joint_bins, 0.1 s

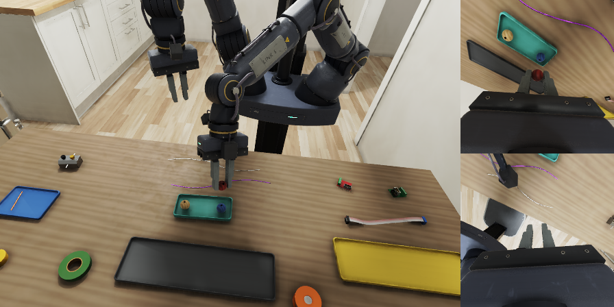R joints -7 15 -10 95 -15 69 -33, 445 -270 221, 1 7 -100, 58 -81 -5, 18. L joints -44 69 -17 57 -23 52 84, 613 -113 98, 40 9 -91, -56 81 -17, 23. Torso joints 488. Camera 1005 -27 570, -72 -13 -68, -21 98 4

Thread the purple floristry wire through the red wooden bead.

130 133 131 128 129 124 115 39 136 122 134 131 136 129 125 0 128
